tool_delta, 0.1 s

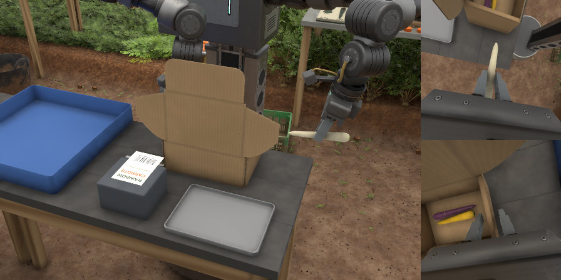R -84 600 964, -13 93 -35, -93 0 36, 34. L 259 528 845, -24 95 18, 36 -9 93, 17. Base. Camera 671, 0 55 84, 100 -1 0

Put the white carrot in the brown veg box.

R500500500500500500506 L500500500500500500496
